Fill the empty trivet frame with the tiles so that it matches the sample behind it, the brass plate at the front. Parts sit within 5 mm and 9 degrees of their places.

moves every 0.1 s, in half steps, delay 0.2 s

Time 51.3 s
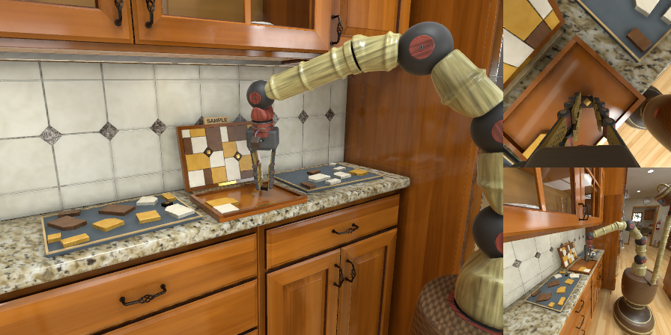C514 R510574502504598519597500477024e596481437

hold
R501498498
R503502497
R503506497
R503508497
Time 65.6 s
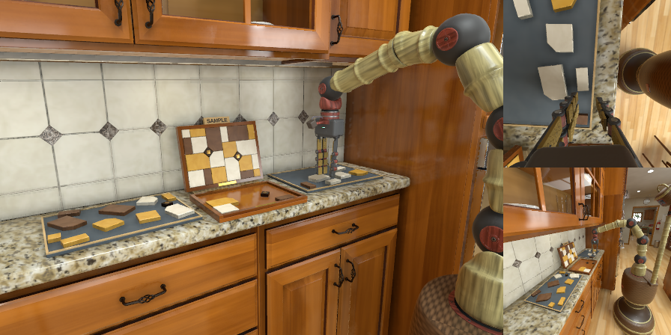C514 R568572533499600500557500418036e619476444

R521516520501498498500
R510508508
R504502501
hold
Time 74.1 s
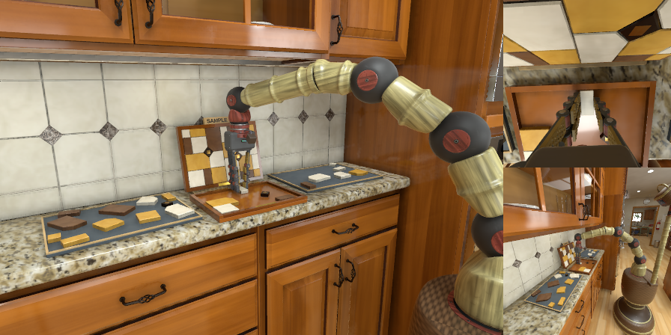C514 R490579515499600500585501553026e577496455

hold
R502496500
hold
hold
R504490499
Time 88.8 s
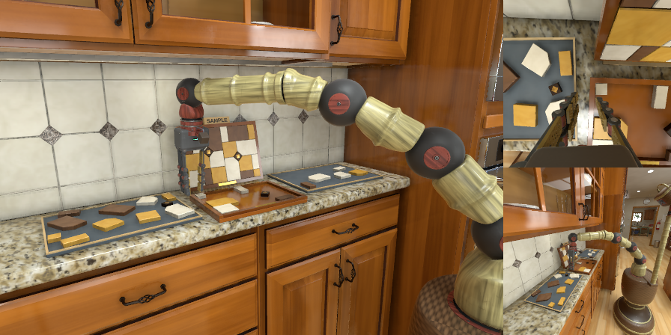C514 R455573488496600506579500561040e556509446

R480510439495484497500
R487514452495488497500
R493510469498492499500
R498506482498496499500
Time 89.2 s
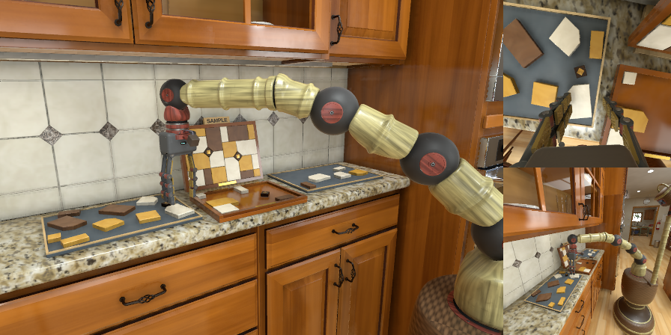C514 R449574474499600502571500571064e551513441

R500502492
hold
hold
hold
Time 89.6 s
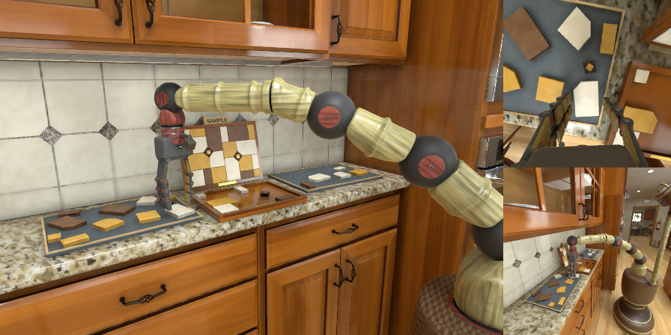C514 R448576470500600500569500573064e549515440

hold
hold
R504502499
R504508499500498500500
R504512499
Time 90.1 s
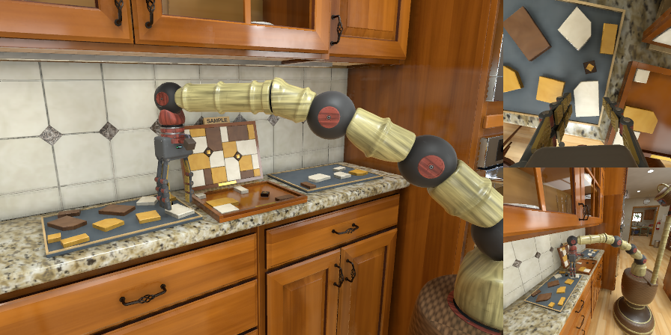C514 R448576470500600500569500573064e549515440

R504514499
R504510499
R504506499
hold
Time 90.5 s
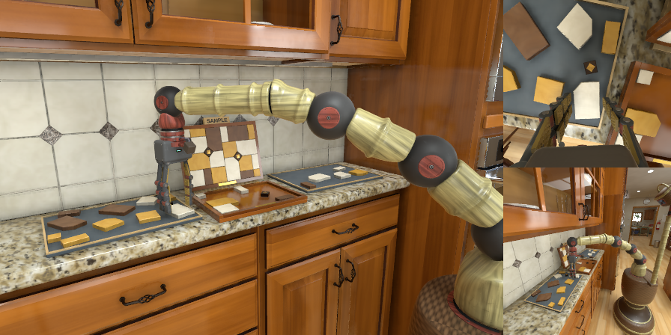C514 R448579470500600500568500573064e549515440

hold
R504496501500500502487
hold
hold
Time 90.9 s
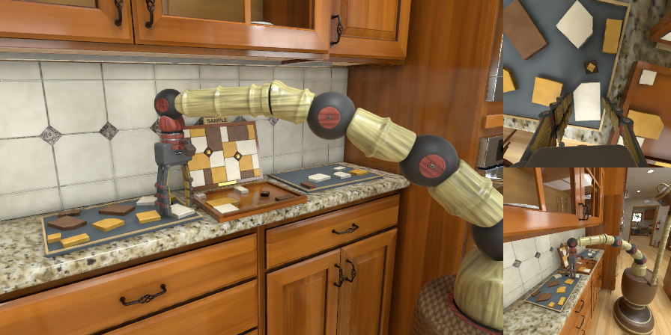C514 R448580470500600500568500573064e549515440

hold
hold
hold
hold
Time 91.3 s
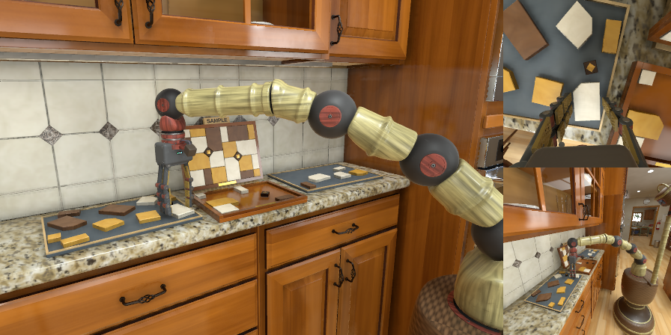C514 R448580470500600500568500573061e549515440

hold
R504494499500500500495
R504486499
R506474501
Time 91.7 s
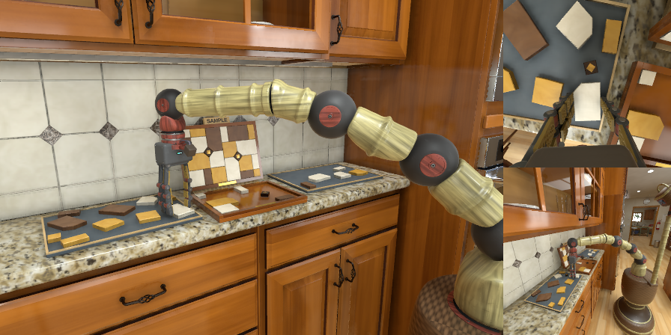C514 R448580470500600500568500573054e549515440

R511464504500496500500
R518462508500492500500
R528470516500486500500
R543480525500480500500
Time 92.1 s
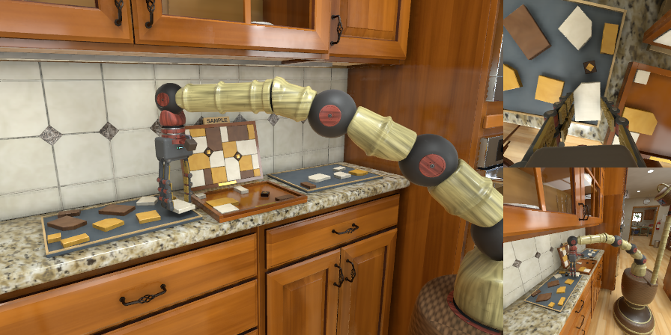C514 R448575471500600500567500575054e549514440

R557486534500472500500
R567490542500466500500
R572492547500462500500
R575494548500460500500
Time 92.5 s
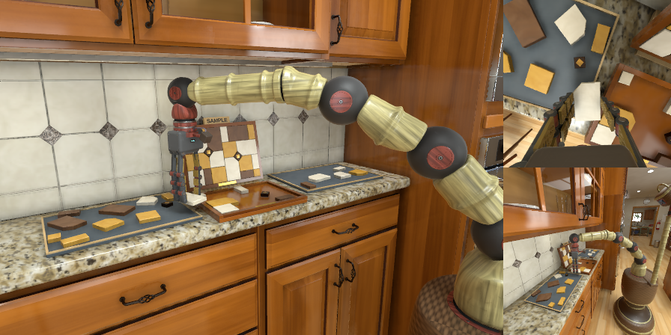C514 R457572476500600500554500584054e556507441

R575494548500460500500
R575494548502460500500
R575494548502460500500
R576494546501460498500
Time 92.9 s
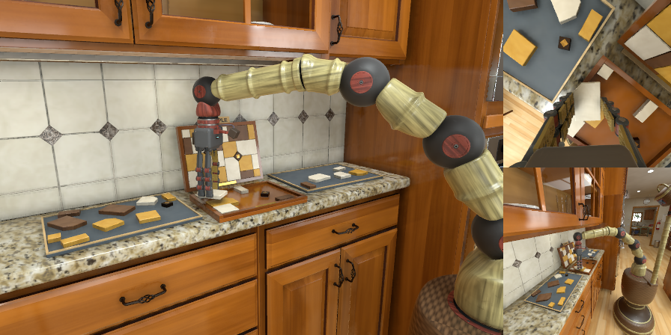C514 R471572486499600500528501596054e567497443

R577494548500460498500
R577496548500460498500
R575496548500460500500
R575496548502460500500
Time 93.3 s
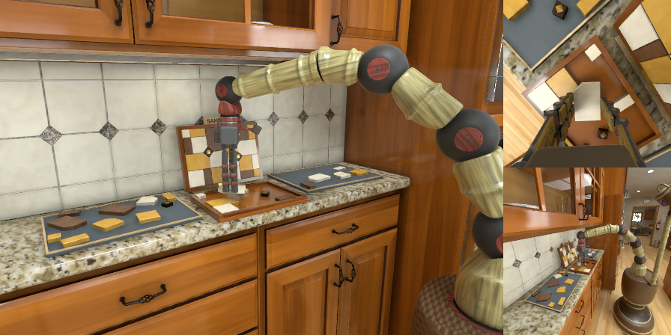C514 R486572496500600500500500600054e578491445

R575496548502460500500
R575498548502462500500
R570498545500464500500
R562500539500466498500
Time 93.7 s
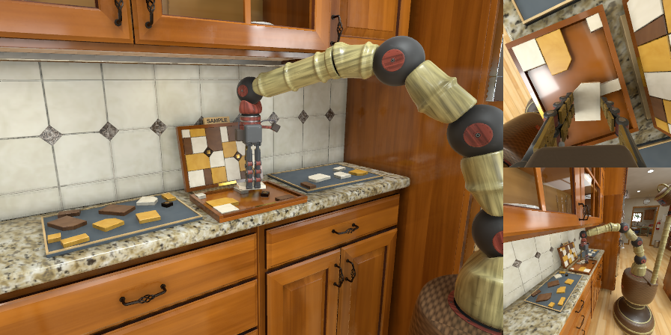C514 R501572506499600500472500596054e587486447

R550500531500472498500
R539502526502480500500
R526502516502486500500
R518500508500492500500
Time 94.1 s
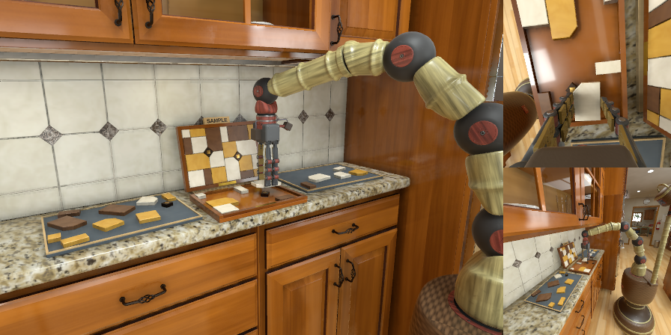C514 R513573513500600499452501588054e593484448

R509498504
hold
hold
hold
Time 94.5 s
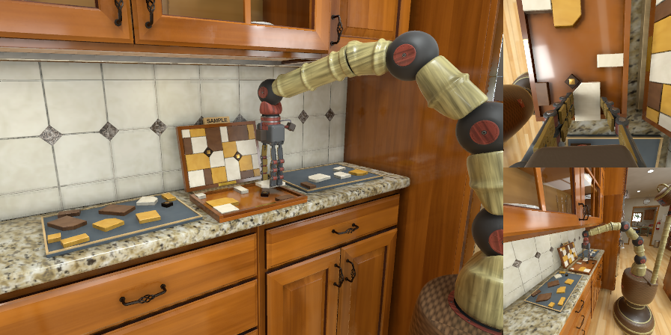C514 R515574515500600499447500585054e595484449

hold
R504496499
hold
R501498498
R501500496
R501504496502498500500
R501504498
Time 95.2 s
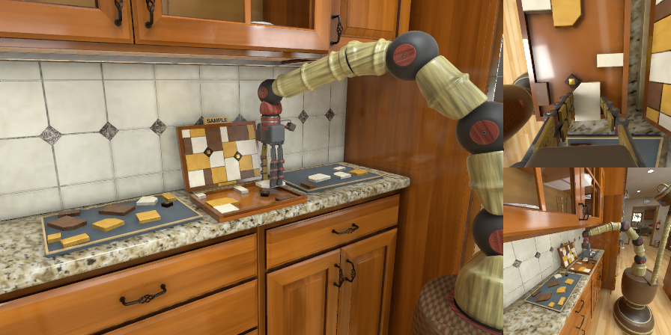C514 R515574515500600499447500585054e595484449

R502502500
R502504500
R504508499
R506508499
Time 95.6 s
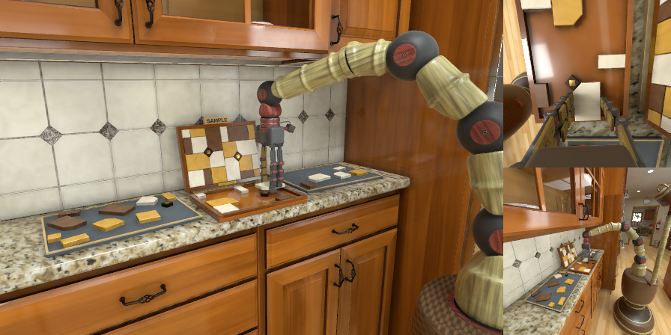C514 R515575514500600500447500585054e595484448

R508504498
hold
hold
R502496500
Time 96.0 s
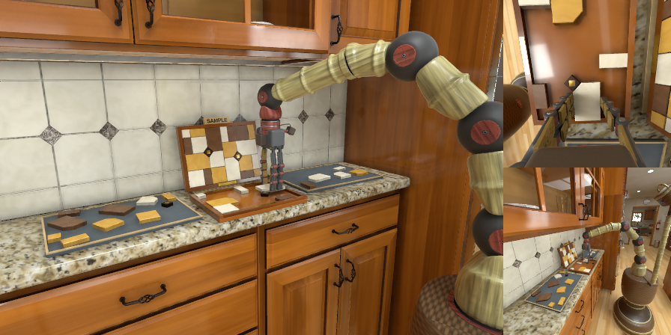C514 R515577514500600500447500585054e595484448

hold
hold
R504496499500500500510
R504496499500500500507
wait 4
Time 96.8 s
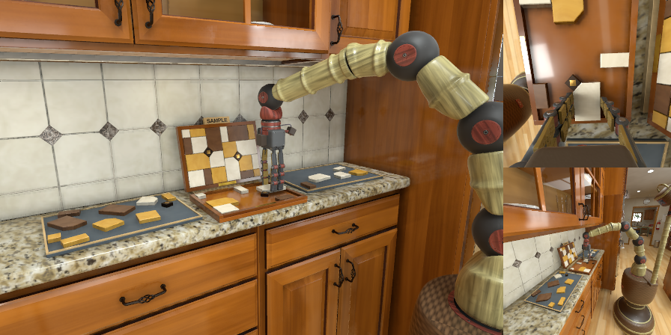C514 R516577514500600500447500585054e595484448

R502496500
R502490500
R506484499
R516482496
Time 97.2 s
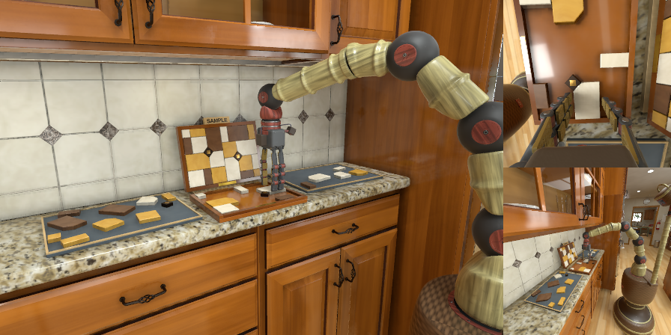C514 R516577514500600500447500585061e595484448

R532482495
R548482493500498500500
R566482499500496500500
R583486512498494500500
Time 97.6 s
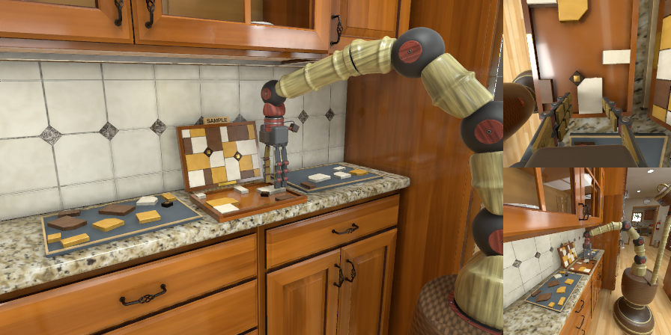C514 R519574513500600500447500585061e597482447

R590488533498494500500
R588492551500494500500
R578496570502494500500
R566498581500494498500
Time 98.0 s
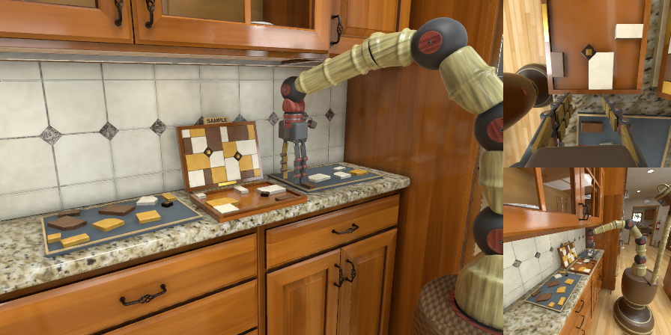C514 R535572517499600500443500582061e606478444

R560498589500494498500
R554500592501494498500
R553502586502494500503
R551502577502496500500
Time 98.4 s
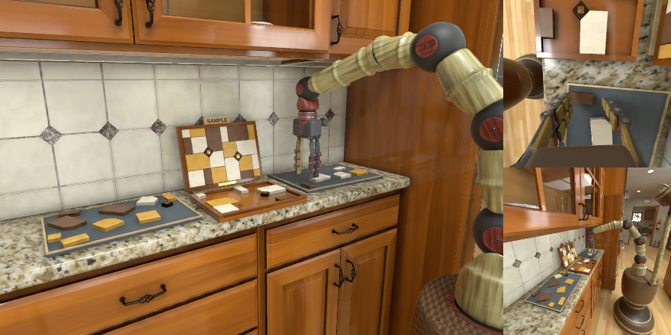C514 R548572534500600499440500580061e609479450

R545508563502496500500
R540512548
R530512532502498500500
R521508518502498500500
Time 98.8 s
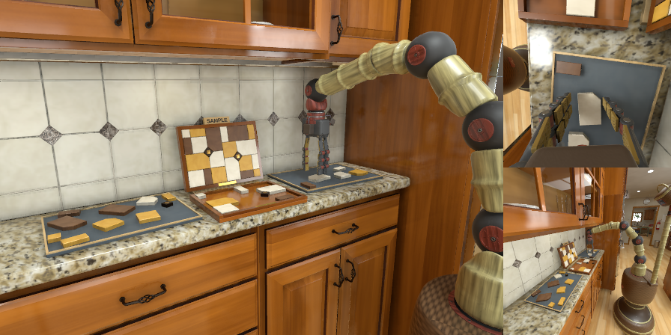C514 R558574549499600499437500578064e610483459

R510504508
hold
hold
hold
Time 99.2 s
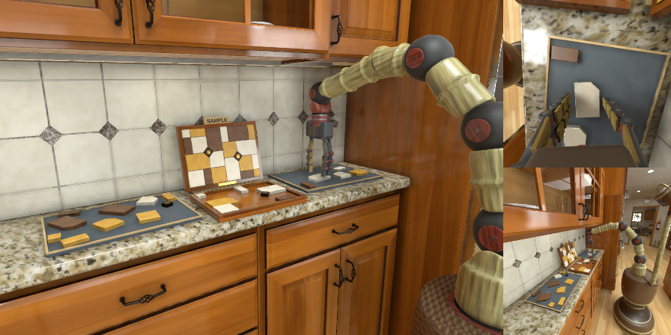C514 R562576553500600500436500577064e611484462

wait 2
R499496494
hold
R499496494
hold
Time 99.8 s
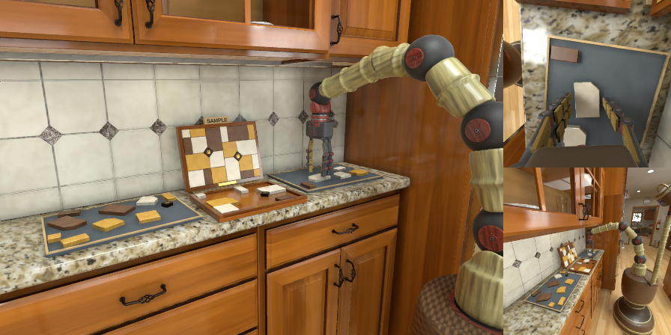C514 R562576553500600500436500577064e611484462

hold
R502502500
R504508501500502500500
R504514501
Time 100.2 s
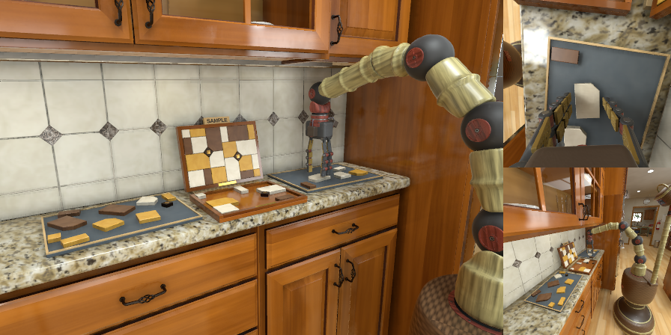C514 R561576552500600500436500577064e611484462

R502516501
R502512500
R501506498
R501500496
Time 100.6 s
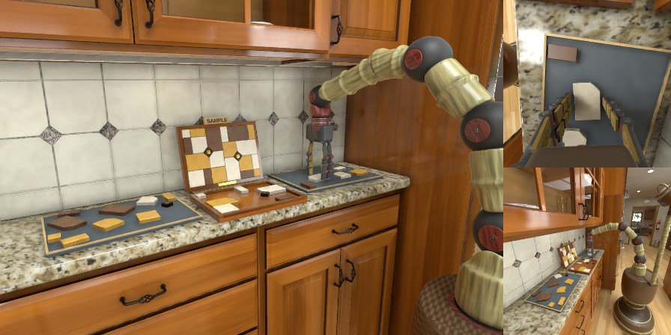C514 R562579553500600500437500578064e611485463

hold
hold
R500496498500500500487
hold
hold
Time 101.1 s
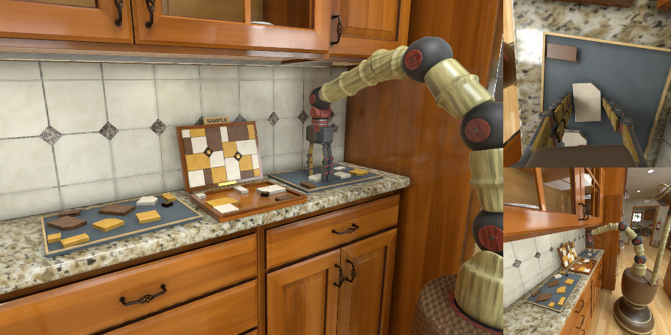C514 R562580553500600500437500578064e611485463

hold
hold
hold
hold
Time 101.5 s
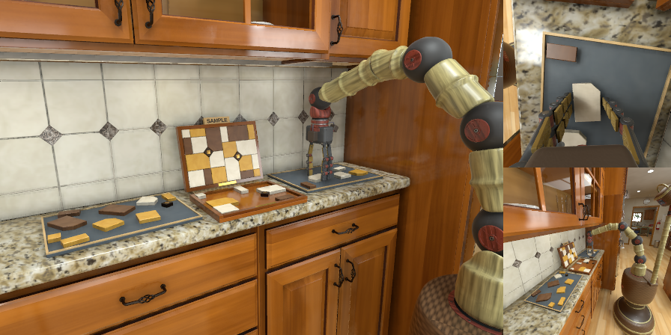C514 R562580553500600500437500578063e611485463

hold
R501494498
R501486498502500500495
R501474498
R496466493500504500500
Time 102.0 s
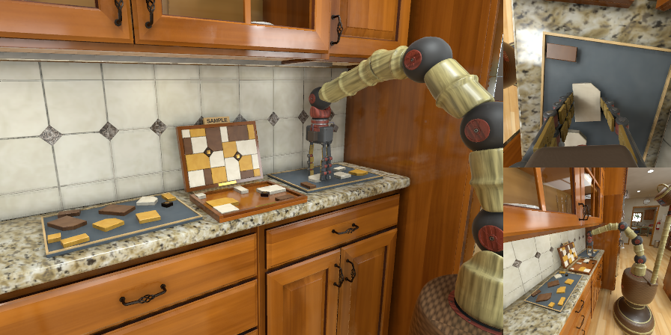C514 R562580553500600500437500578054e611485463

R493464487500508500500
R485472479500514500500
R479480470500520500500
R472488459500526500500
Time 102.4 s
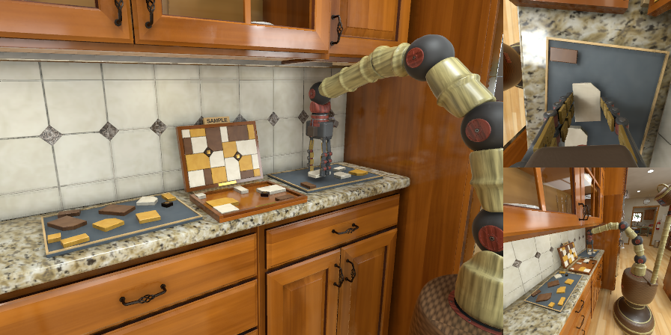C514 R561575552500600500439500579054e611484462

R466490450500532500500
R463492445498538500500
R462494441498540500500
R464496441498540500500
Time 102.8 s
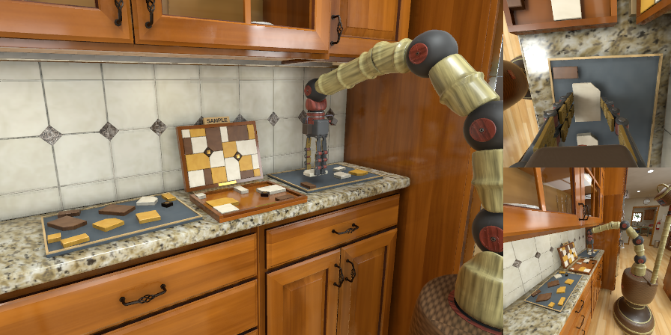C514 R556573545500600501454500589054e610482457

R466494440500538500500
R466494440500538500500
R466494442500540502500
R466496442499540502500
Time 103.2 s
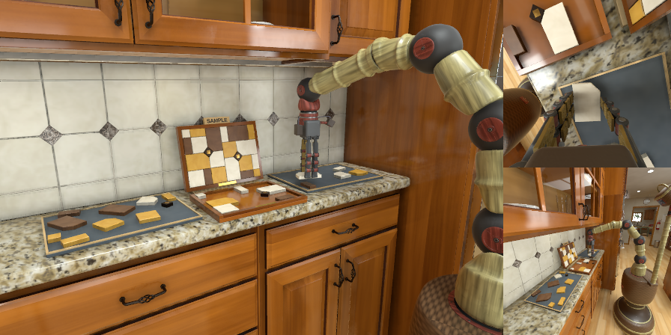C514 R548573533501600500480500598054e609479451

R466496442498540500500
R464496443498538500500
R464496443498538500500
R464496443498540500500
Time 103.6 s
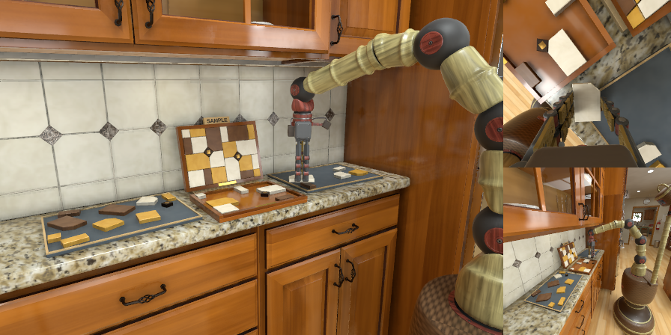C514 R541572522500600500508500600054e609478445

R462496443498540500500
R461498445500540500500
R459496448500538502500
R458496450499538502500
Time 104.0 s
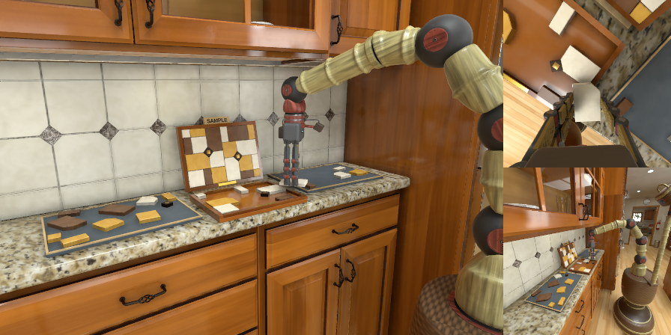C514 R533572510501600500536500593054e607477441

R456496451499540502500
R454498453498540500500
R453500456498538500500
R455500463498536500500
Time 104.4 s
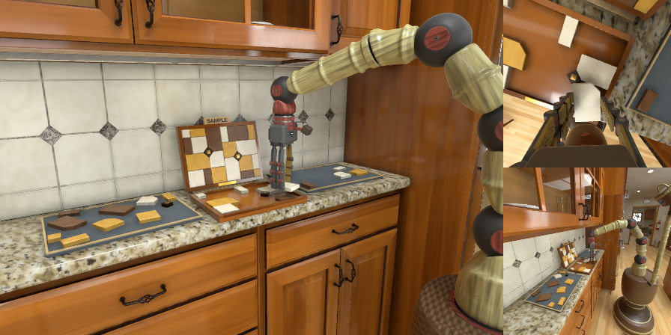C514 R524572500500600500560500580054e605477438

R456500471500532502500
R464500478500526502500
R472500484500520502500
R483498490498514500500
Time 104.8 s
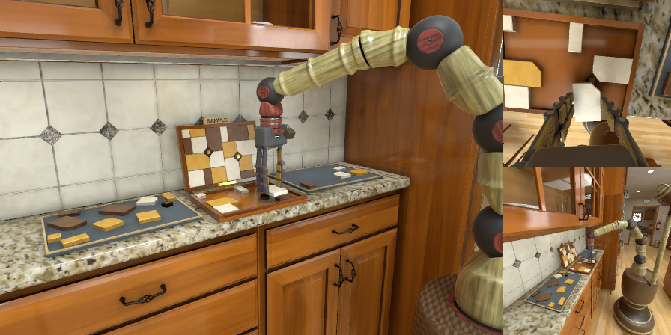C514 R514573492501600500578500562054e600478437

R490498494498508500500
hold
R502498500500502502500
hold
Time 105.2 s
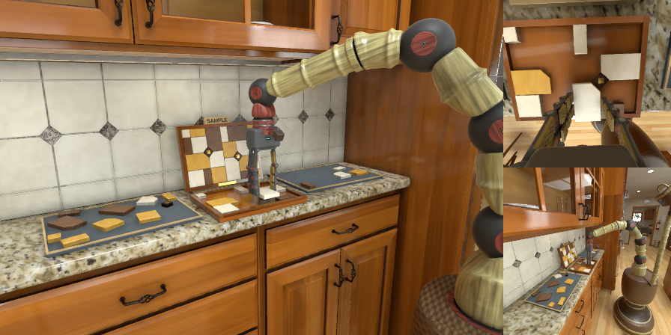C514 R509574490501600499585500553054e597480437

hold
R502496501
hold
hold
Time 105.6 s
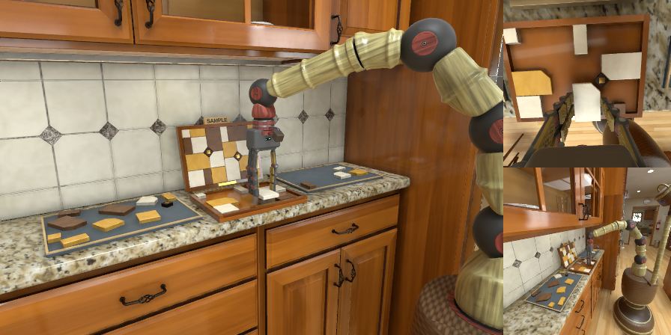C514 R509574489500600500585500552054e597479437

R505496503
R505496505
hold
hold
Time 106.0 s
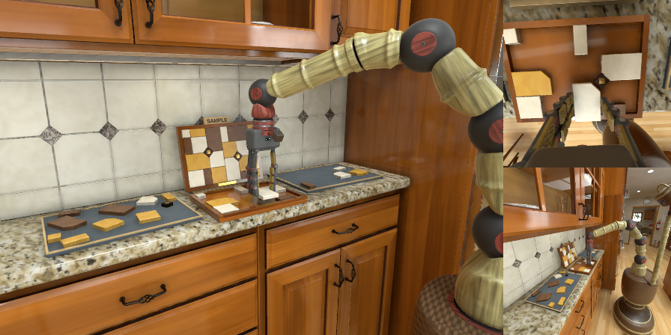C514 R509574490500600500585500552054e597479437

hold
R502500500
R502502500
R504506499
R504506501
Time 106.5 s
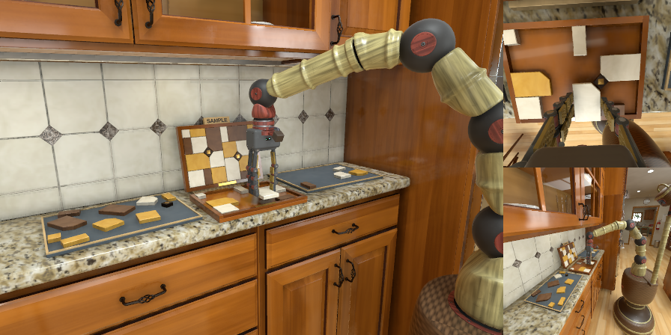C514 R509574490500600500585500552054e597480437

R504512501
R506516501
R506514501
R506506501
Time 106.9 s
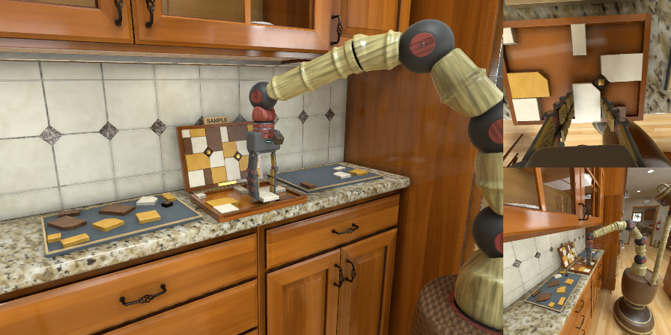C514 R509576490500600500585500553054e597480438

hold
R504498499
hold
hold
